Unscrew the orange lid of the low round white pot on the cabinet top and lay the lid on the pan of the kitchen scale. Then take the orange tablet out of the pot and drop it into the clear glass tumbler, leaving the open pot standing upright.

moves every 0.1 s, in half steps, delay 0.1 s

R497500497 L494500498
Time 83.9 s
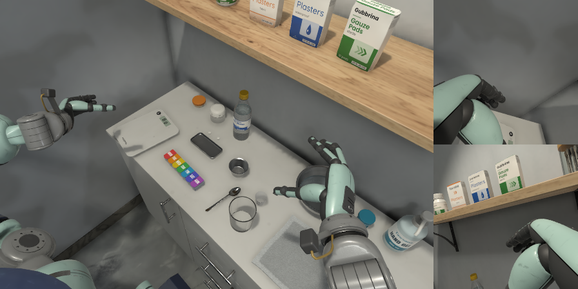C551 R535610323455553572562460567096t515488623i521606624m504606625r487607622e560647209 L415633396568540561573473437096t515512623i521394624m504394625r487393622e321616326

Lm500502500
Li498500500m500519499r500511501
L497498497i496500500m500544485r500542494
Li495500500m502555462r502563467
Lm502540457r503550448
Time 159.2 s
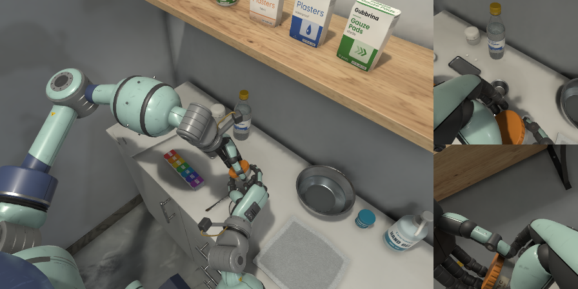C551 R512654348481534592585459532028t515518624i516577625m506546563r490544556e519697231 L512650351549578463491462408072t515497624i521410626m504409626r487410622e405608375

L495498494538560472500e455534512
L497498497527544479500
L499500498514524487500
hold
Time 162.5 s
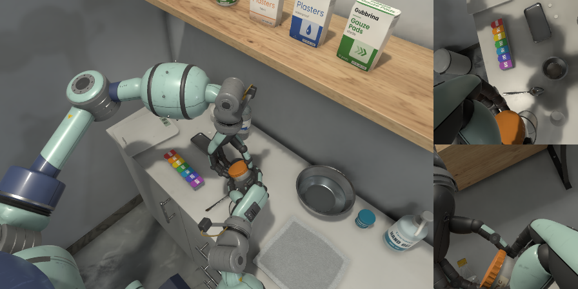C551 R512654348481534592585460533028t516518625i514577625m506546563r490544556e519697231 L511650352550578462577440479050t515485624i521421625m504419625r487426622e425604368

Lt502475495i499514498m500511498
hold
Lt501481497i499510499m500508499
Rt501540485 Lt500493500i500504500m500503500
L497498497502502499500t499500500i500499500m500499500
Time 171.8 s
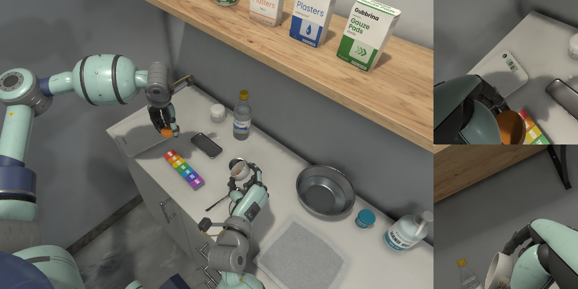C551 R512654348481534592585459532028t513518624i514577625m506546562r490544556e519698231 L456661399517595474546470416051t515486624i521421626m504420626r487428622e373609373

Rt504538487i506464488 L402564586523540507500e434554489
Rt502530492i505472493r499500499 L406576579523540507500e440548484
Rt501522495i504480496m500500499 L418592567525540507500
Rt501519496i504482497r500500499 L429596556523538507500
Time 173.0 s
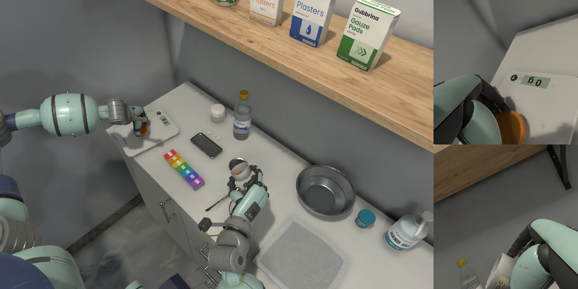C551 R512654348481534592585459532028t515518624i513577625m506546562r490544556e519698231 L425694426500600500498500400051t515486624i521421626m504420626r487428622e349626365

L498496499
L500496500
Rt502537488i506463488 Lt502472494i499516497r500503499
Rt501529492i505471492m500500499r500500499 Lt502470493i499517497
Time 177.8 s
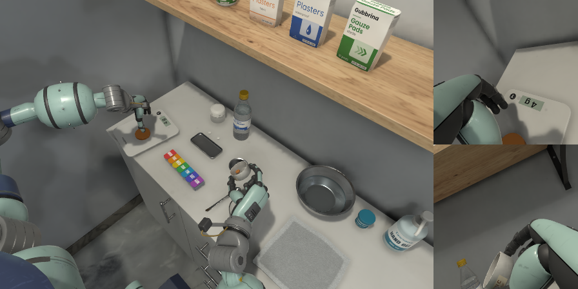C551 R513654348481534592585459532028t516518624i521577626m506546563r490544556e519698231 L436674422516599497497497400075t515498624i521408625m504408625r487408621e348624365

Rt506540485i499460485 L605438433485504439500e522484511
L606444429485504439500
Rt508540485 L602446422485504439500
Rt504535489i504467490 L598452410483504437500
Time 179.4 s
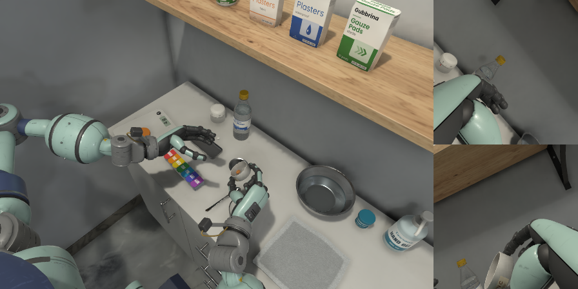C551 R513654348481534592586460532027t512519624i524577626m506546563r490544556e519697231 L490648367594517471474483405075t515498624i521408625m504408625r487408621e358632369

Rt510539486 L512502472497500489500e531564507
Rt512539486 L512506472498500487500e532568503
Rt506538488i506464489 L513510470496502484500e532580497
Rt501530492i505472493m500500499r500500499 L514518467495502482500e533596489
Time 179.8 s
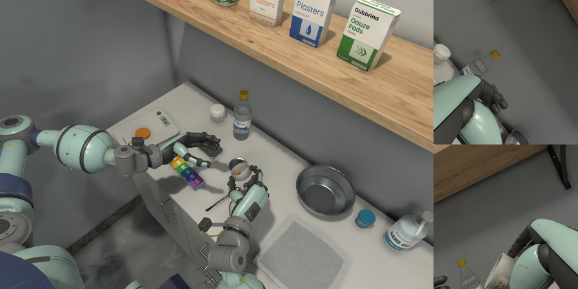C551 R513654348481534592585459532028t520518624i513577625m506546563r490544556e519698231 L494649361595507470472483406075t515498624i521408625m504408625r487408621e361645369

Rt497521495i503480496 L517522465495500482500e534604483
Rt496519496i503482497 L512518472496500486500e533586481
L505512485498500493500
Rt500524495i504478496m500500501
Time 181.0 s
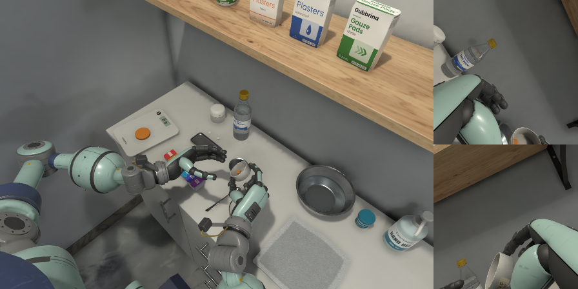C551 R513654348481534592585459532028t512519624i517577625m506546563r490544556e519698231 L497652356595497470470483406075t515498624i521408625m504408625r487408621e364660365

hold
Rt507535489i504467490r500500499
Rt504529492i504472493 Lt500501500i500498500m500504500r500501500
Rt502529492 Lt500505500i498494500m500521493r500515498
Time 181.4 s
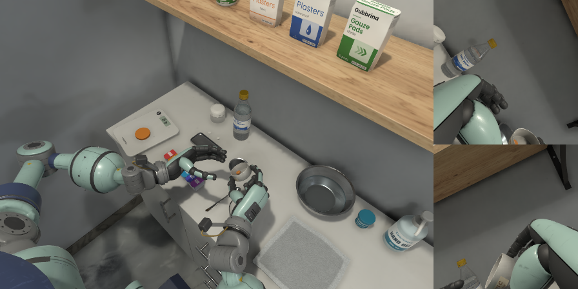C551 R513654348481534592585459532028t517518625i515577625m506546563r490544555e519698231 L497652356595497470470483406075t515498624i521408625m504408625r487408621e364660365

Lt500510500i496489499m501542472r501540483
Lt500512499i495489498m502540456r503548458
Lt500509499m501523464r503532452
Li498497499r502511468
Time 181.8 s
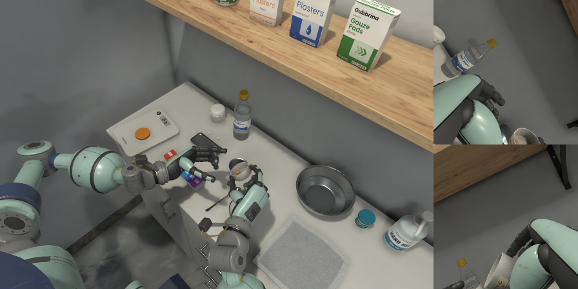C551 R513654348481534592585459532028t517518625i516577625m506546563r490544555e519698231 L497652356595497470470483406071t515511623i516396624m505455583r490459582e364660365

Lm501502493
Lm501500494r500500494
hold
Rt501533490i503468490r500500501 Lm500500498
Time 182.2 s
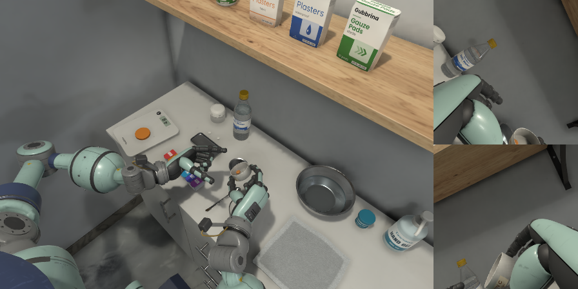C551 R513654348481534592585459532028t517518625i516577625m506546563r490544555e519698231 L497652356595497470470483406072t515513623i515394623m506456575r490460568e364660365

Rt502537488i504464488
Rt502539487i504462487
Rt503540486i505461486
hold
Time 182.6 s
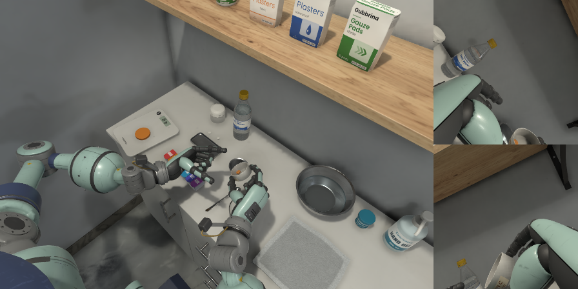C551 R513654348481534592585459532028t516518625i515577625m506546563r490544556e519698231 L497652356595497470470483406072t515513623i515394623m506456574r490460566e364660365

hold
Rt502533490i505468491r500500499
Rt501524494i504476495m500500499
Rt500519496i504482497
hold
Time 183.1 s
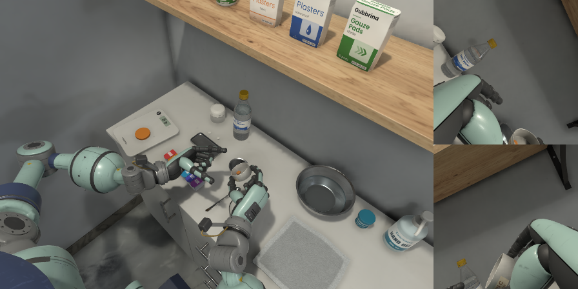C551 R513654348481534592585459532029t515518625i515577625m506546562r490544555e519698231 L497652356595497470470483406072t515513623i515394623m506456574r490460566e364660365

Rt500521495i503479496
Rt501526494i502475494m500500501r500500501
Rt503530492i503471492
Rt504533490i504467490
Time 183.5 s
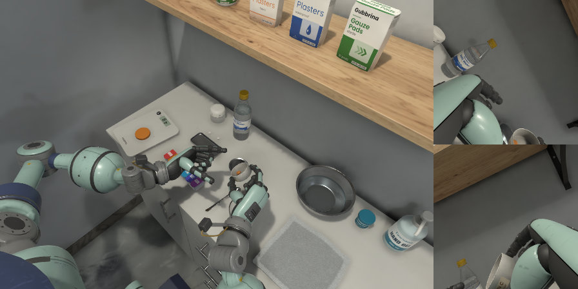C551 R513654348481534592585459532028t514518624i516577625m506546563r490544556e519698231 L497652356595497470470483406072t515513623i515394623m506456574r490460566e364660365

Rt504537488i504464488
Rt505541486i504461486
hold
hold
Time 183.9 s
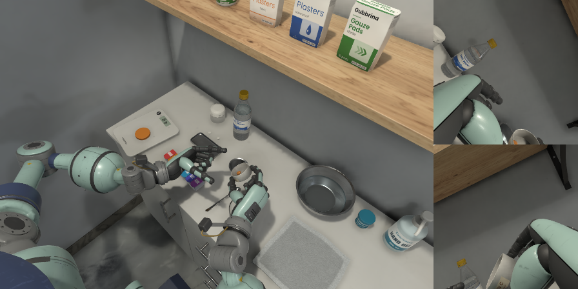C551 R513654348481534592585459532028t515518624i513577625m506546563r490544556e519698231 L497652356595497470470483406072t515513623i515394623m506456574r490460566e364660365

hold
Rt503533490i506469491m500500499r500500499
Rt502525494i505476495
Rt501519496i504482497
Rt501521496i502479496
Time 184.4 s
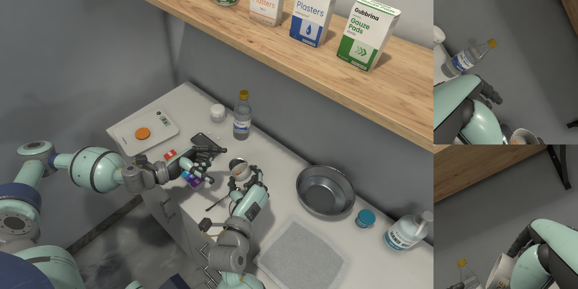C551 R513654348481534592585459532029t515518624i516577625m506546562r490544555e519698231 L497652356595497470470483406072t515513623i515394623m506456574r490460566e364660365

Rt502525494i502475494
Rt503530492i503471492m500500501r500500501
Rt503534490i503468490 L501498496t500492502i500510502
Rt504538488i503464488 L508498494499502502500t500488502i500513502
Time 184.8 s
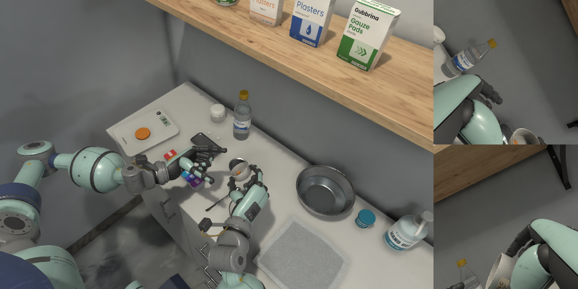C551 R513654348481534592585459532029t514518624i516577625m506546562r490544556e519698231 L497652356595497470470483406069t515511623i515397624m506456574r490460566e365661365

Rt505541485i504461486 L513498491498502506500t500487501i500514501e532512505
L517496491500504506500t500489500i500505500e536514506
L522496488500504508500t500498500i500504500e542516506
Rt505540486 L525496486499504510500t500497500e546516507
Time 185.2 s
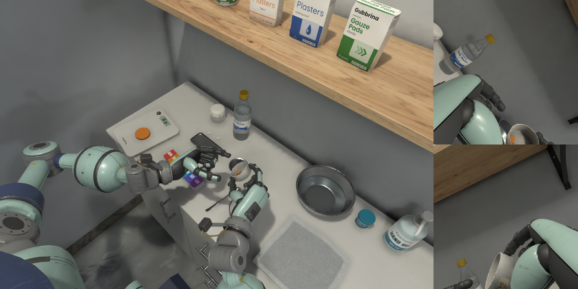C551 R513654348481534592585459532027t511519624i522577626m506546563r490544556e519698231 L502652354595502468468481407049t515498625i515410625m506456574r490460566e370662366

L527494487500504508500t500497500i500505500e549520504
Rt510539486i498460485 L527498487500504506500t500486500i500513500m500500498r500500498e548526500
L524498488499504504500t500500499i500499500m499500500r500500499e544524498
Rt512540486 L520498487499502502500t500503500m500500501r500500501e542520498
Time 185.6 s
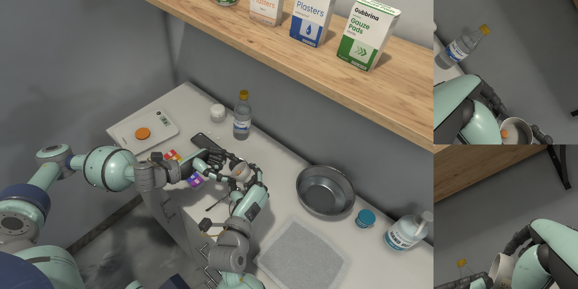C551 R513654348481534592586459532028t516518624i515577625m506546563r490544556e519697231 L507652351593505465466479408040t515491624i515416626m506457574r490460565e377666366

Rt507537487i504464488 L517500491i500493500m500500501r500500501
Rt502530492i504472493m500500499r500500499 L515500492t500502500
Rt498521495i503480496 L508500494
Rt497519496i501482497
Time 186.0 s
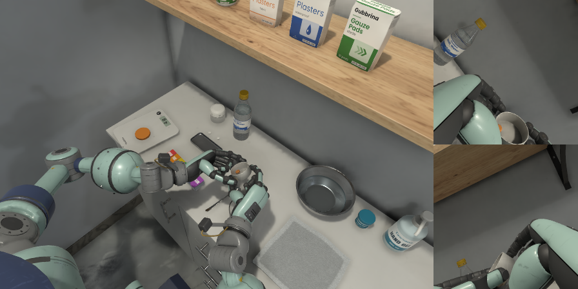C551 R513654348481534592586459532029t519518625i515577625m506546562r490544555e519698231 L510652350593506465467479408046t515495625i515411626m506457574r490460566e381669366

hold
Rt499524494i502478495
Rt501528493i504473493m500500501r500500501 L499498498
Rt502533490i505468490 Lt500497500i500503500
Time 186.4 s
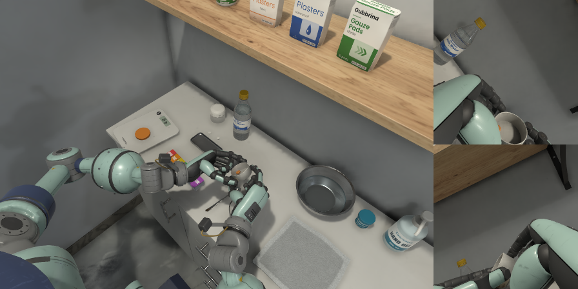C551 R513654348481534592585459532028t517518624i514577625m506546562r490544555e519698231 L510652350593506465467479408046t515495624i515411626m506457574r490460566e382669366

Rt502537488i506464488 Lt500496500i500504500
Rt502541485i506461486 Lt500496500i500504500
Lt500496500i500504500
Lt500496500i500504500
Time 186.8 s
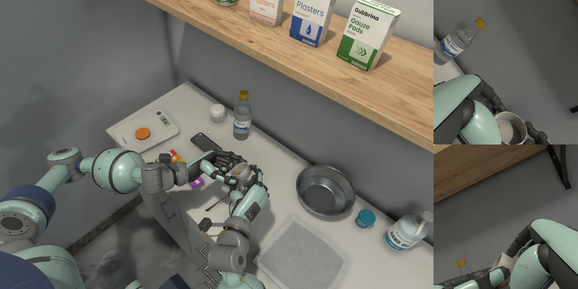C551 R513654348481534592585459532028t516518624i515577625m506546563r490544556e519698231 L510652350593506465467479408038t515490624i515417626m506457574r490460566e382669366

Rt503540486 Lt500496500i500504500
Lt500496500i500505500
Rt503537487i505464488 Lt500497500i500505500
Rt501530492i503472493m500500499r500500499 Lt500497500i500499500
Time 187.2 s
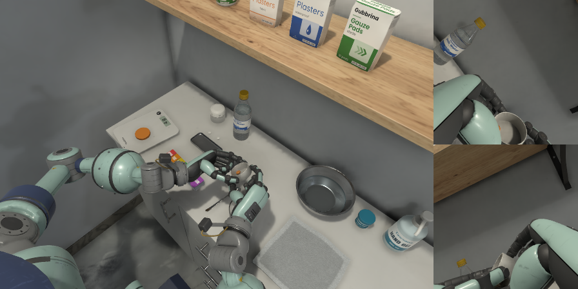C551 R513654348481534592585459532028t516518624i516577625m506546563r490544556e519698231 L510652350593506465467479408033t515486624i515420626m506457574r490460566e382669366

Rt500521495i501480496 Lt500496500i500499500
Lt500496500
Rt501519496i503481496 Lt500496500
Rt501523495i503477495 Lt500494499i500507499
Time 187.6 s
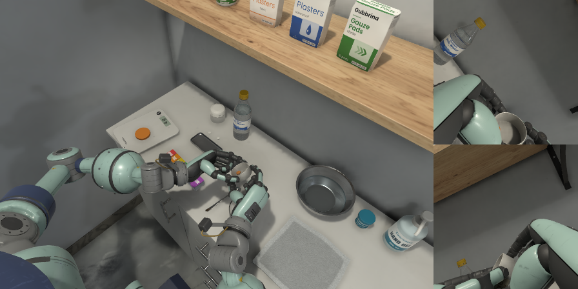C551 R513654348481534592586459532029t515518624i515577625m506546562r490544555e519698231 L510652350593506465467479408030t515483625i515419626m506457574r490460566e382669366

Rt502528493i504473493m500500501r500500501 Lt501479495i502523496m500500497r500500498
Rt502532491i504470491 Lt503465489i504536490r500500497
Rt502536489i504466489 Lt504461486i505540487m500500497r500500497
Rt503539487i504463487 Lt504460485i505541486m500500497r500500497
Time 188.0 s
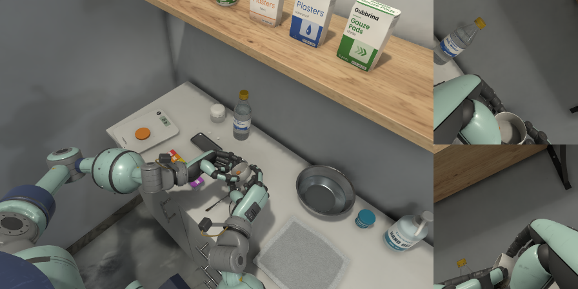C551 R513654348481534592585460533028t515518624i513577625m506546563r490544556e519698231 L510652350593506465467479408026t515480624i515421625m506456571r490460563e382669366

Rt504541485i506461486 Lm500500497r500500497
Lm500500497r500500497
Rt503541486 Lm500500497r500500497
hold
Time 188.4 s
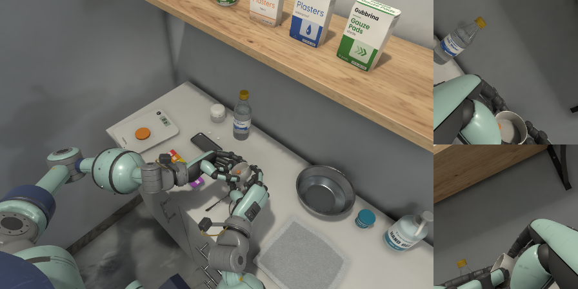C551 R513654348481533592585459532028t515518624i513577625m506546563r490544556e519698231 L510652350593506465467479408026t515480624i520421626m506456567r490460559e382669366

Rt501522495i503479496 Lt505461485m500500497r500499497
Rt500500499i500500501
Rt500499500i500501500 Lm500500497
Lt506461485m500499498r500499499
Rt500499500i500499499
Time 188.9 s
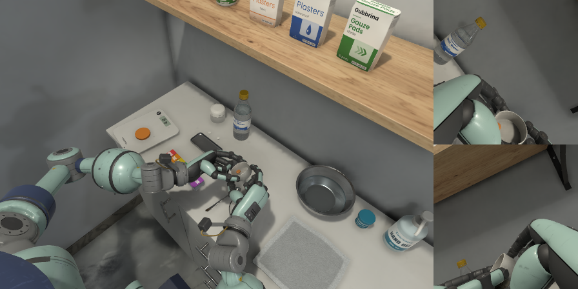C551 R513654348481534592585459532031t515516624i513580625m506546563r490544556e519698231 L510652350594506465467479408026t514480624i520421626m506456564r490459557e382669366

Ri500500499
Rt500495500i500503500
Rt500492500i501508501m500499505r500498504
Rt500490500i501512501m500498507r500499505 Lt508461485r500499500
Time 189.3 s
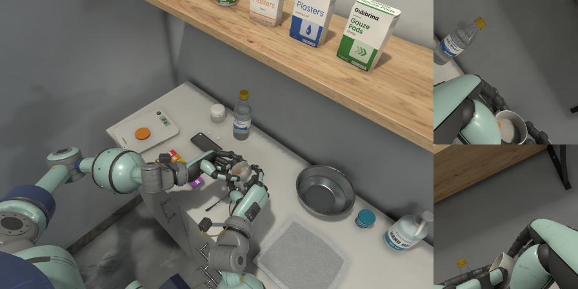C551 R513654348481534592585459532038t515512624i514584625m506545564r490543557e519698231 L510652350593506465467479408026t515480624i520421626m506455563r490458556e382669366

Rt500490500i501512500m500498507r500499505
Rt500490500i501509500m500500506r500499505
Rt500492500m500500504r500499504
Rm500500503r500499504
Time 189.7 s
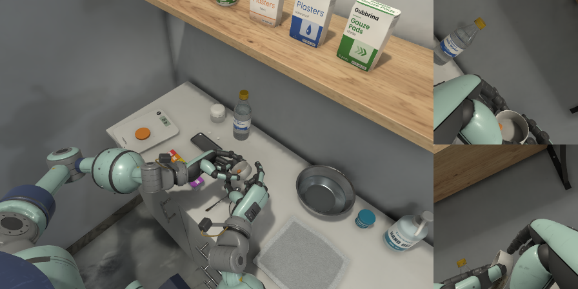C551 R513654348481534592585459532055t515501624i515597625m506544572r490541563e519698231 L510652350593506465467479408027t518480624i520421626m506455563r490457556e382669366

Ri500499500r500499502
hold
Ri500499500
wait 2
R500494485
R505484462
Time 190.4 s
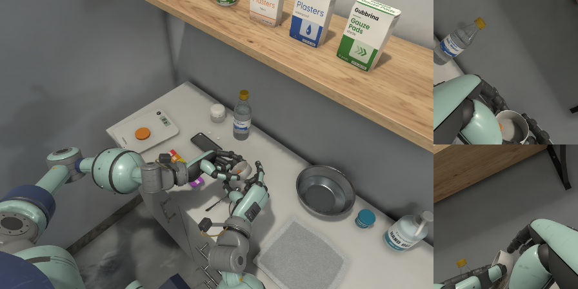C551 R513653346481534592586459532057t515497624i515596625m506543574r490540566e519698230 L510652350593506465467479408027t519480624i520421626m506455563r490457556e382669366

R515476436
R529472417
R540474414496506505500e546478436
R548478422490514514500e542476458 Lt505461485i500542485
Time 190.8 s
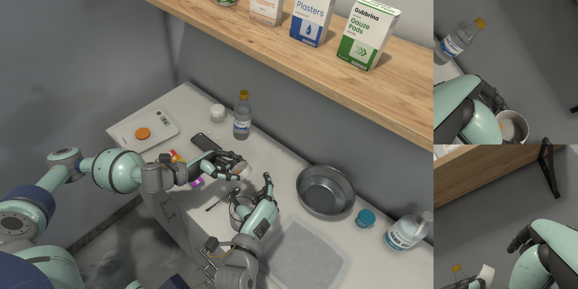C551 R519649332482534592587461531057t515497624i515596625m506543574r490540566e526696219 L510652350593506465467479408027t519480624i520421626m506455563r490457556e382669366

R555484433484522518500e533476481 L497502497503500505500
R565490442481526522500e529476494 L495508496509498511500
R572492446481528523500e530474498 L493512494515498519500
R577496445481528523500e531472501 L493518489520498525500
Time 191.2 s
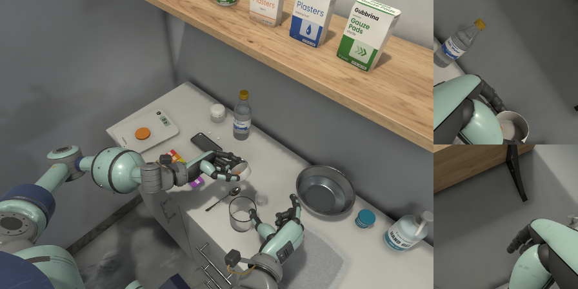C551 R533647319492544590596478519057t515497624i515596625m506543574r490540566e532691215 L510654350593515466469482407026t522480624i517421625m506455563r490457556e382666367

R574496447481526523500e531472501 L493520488523498528500t501461485i504541486
R571496450481524522500e528472504 L493522488524496530500
R562494458484522518500e524474505 L493520488524496530500
R552496465487518515500e517478505 L496522486524498530500t498461486i507540487
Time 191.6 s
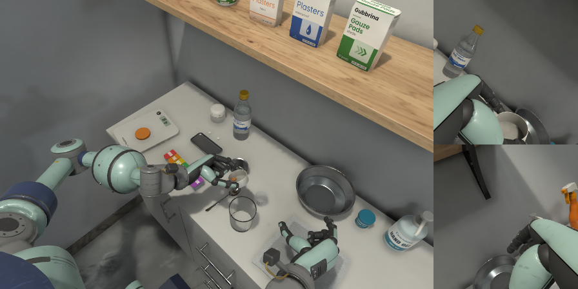C551 R550647308500555583600497502057t515497624i515596625m506543574r490540566e538685215 L508660348587542474475494403026t524479624i513422625m506455563r490457556e388662370

R534496477493514510500e511484505 L496522486524498530500
R514498489496506505500e505494506 L495520488523498528500t497461486
R499498496 L495518490520498525500
L495514490515498519500
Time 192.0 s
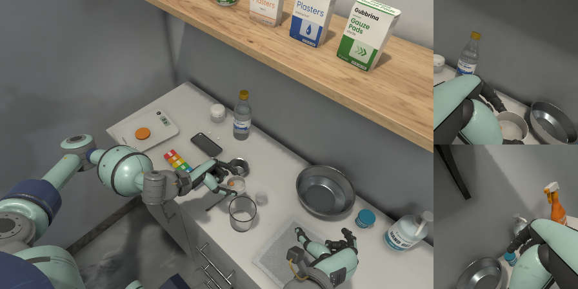C551 R553647306501557582600501499057t515497624i515596625m506543574r490540566e540683215 L508665346579559482476503403026t520480624i516421625m506455563r490457556e395660371

L496508493511498514500
hold
L499500498
Lt501461485i504541485
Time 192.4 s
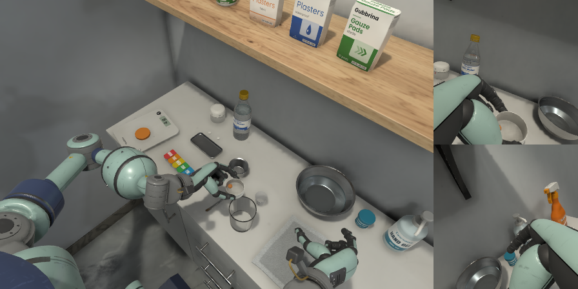C551 R553647306501557582600500499057t515497624i515596625m506543574r490540566e540683215 L507667346575565486477506403027t519480624i517421625m506455563r490457556e398660371

hold
L501500496509504498500
L504500495522510496500
L507502492537516494500t499461485i507541486
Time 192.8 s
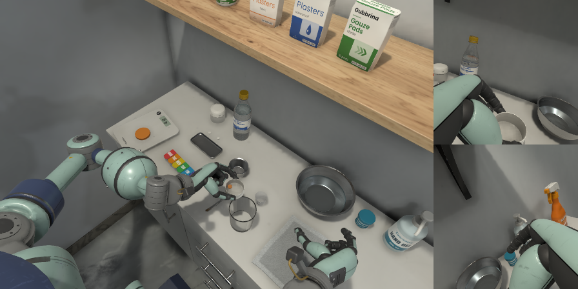C551 R553647306501557582600500499057t515497624i515596625m506543574r490540566e540683215 L508667346576565489472517405026t519480624i513421625m506455563r490457556e398660371

L507500492550520494500
L507500490557522496500e495494503
L507498490561520499500e499490504
L508494488562518502500e505490504
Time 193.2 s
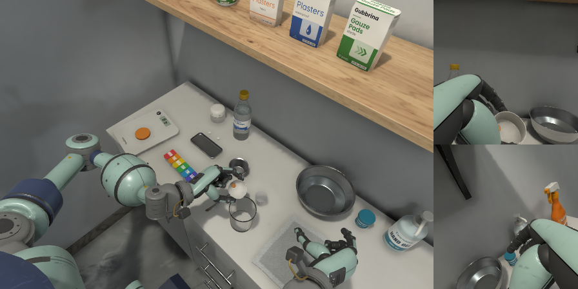C551 R553647306501557582600500499057t515497624i515596625m506543574r490540566e540683215 L510667345576565505460553425026t513480624i517421625m506455563r490457556e396659371

L508492488561518506500e509488505
L506494485562516510500t506461486e515482506
L506492485561514514500
L507492483560514516500
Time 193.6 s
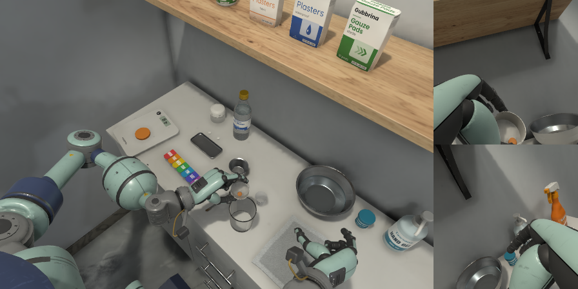C551 R553647306501557582600500499057t515497624i515596625m506543574r490540566e540683215 L511666343573564523450574455026t513480624i517421625m506455563r490457556e398656373

L506496485561514518500
L505496485560514522500e522466509
L505498485558512523500t507461486e526460510
L507500483557512527500e531460507
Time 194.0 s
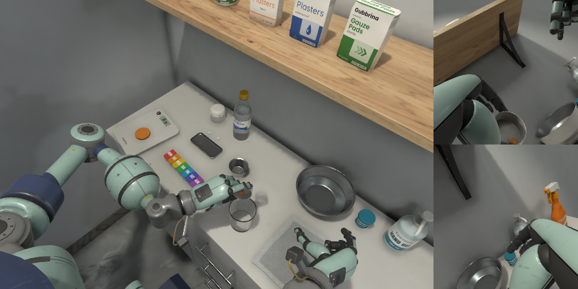C551 R553647306501557582600500499057t515497624i515596625m506543574r490540566e540683215 L513665341566559547434575499027t515480624i517421625m506455563r490457556e403650374

L507504483556514529500e530460505
L507508483555516533500e532450505
L506510485552516536500
L505510485550516536500
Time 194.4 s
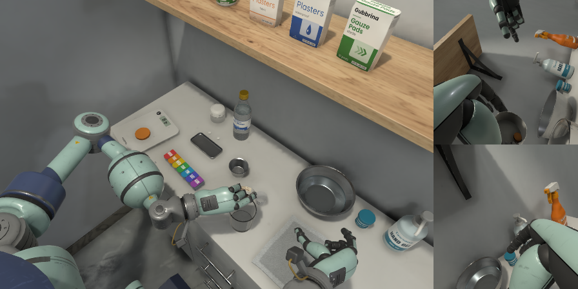C551 R553647306501557582600500499057t515497624i515596625m506543574r490540566e540683215 L514667339559553560421555529027t516480624i517421625m506455563r490457556e409640375

L500512485551518534500e527446502
L496514486553520532500e525446499
L493514489555520527500e525456495
L493514488555520518500e522470496
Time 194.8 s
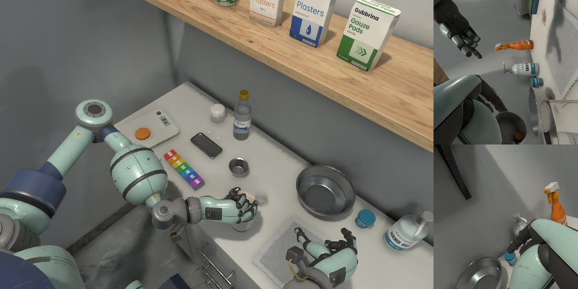C551 R553647306501557582600500499057t515497624i515596625m506543574r490540566e539683215 L514669337558541571419520555027t516480624i517421625m506455563r490457556e414629375

L491512489555516506500e520488497
L490510491547512495500
L492508493537508486500
L493506494523504486500
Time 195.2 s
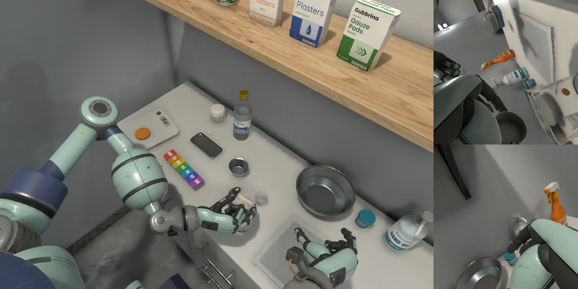C551 R553647306501557582600500499057t515497624i515596625m506543574r490540566e540683215 L513671336564514575424500565027t516480624i517421625m506455563r490457556e417630374

L495504494511500491500
L497500495
hold
hold
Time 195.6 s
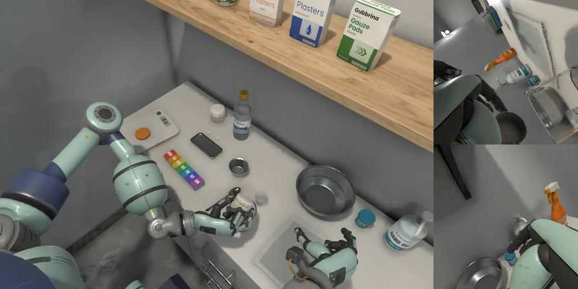C551 R553647306501557582600500499057t515497624i515596625m506543574r490540566e540683215 L513671336565508576424500565027t516480624i517421625m506455563r490457556e418633374

hold
L495482509479496500500t505460485
L491466522460492503500
L487452538443488504500e439460515
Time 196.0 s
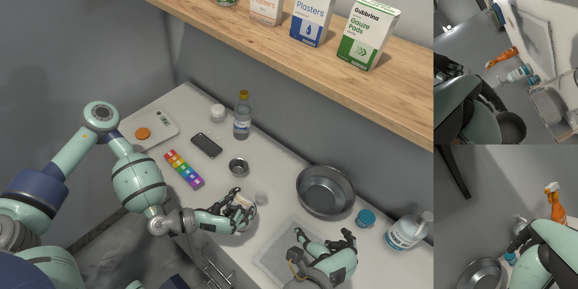C551 R553647306501557582600500499057t515497624i515596625m506543574r490540566e540683215 L512668338563519575422508562027t517480624i517421625m506455563r490457556e413631375

Re498498499 L485450550430484502500e428460512
L484454556431478486500e428492512
L480468561436472471500e434530505
L479476565440468462500e446546501
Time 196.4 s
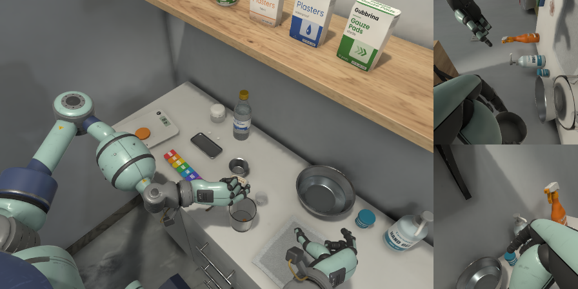C551 R553647306501557582600500499057t515497624i515596625m506543574r490540566e540683215 L508660351556551566418546534027t517480624i517421625m506455563r490457556e398628377

L478482568443464460500
L478484568444464458500
L475488570444464458500
L475490572444464458500e475532495
